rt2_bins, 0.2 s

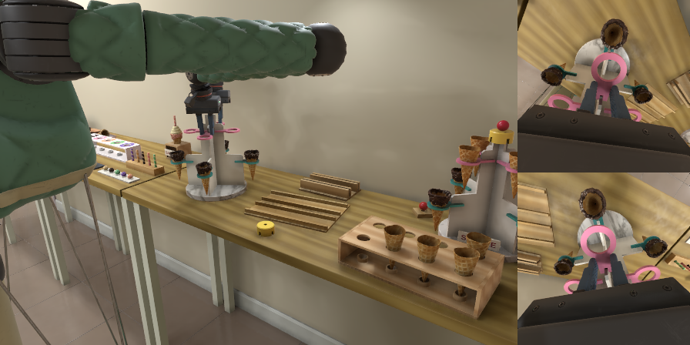R 624 108 239, 10 9 -99, -64 77 0, 24. L 724 191 240, -11 -8 -99, 65 -76 -1, 24. Base. Camera -132 -1004 555, 63 71 -33, 74 -67 -4

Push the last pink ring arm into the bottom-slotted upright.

0 131 129 128 128 128 128 255 126 126 128 128 128 128 255 128 128 128
